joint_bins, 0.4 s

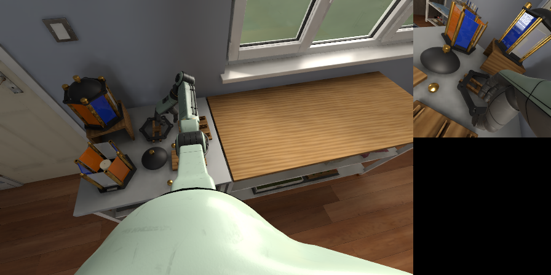R joints 3 49 50 36 -99 -87, 734 83 798, 0 -3 -100, 1 100 -3, 44, tips 19 25 149, 31 88 150, 8 88 150, -13 48 80. Torso joints 540. Base. Camera 101 -13 1509, 56 -10 -82, -18 -98 0

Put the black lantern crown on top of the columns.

128 129 113 127 139 118 98 128 128 128 128 128 128 128 128 128 128 128 128 128 128 128 128
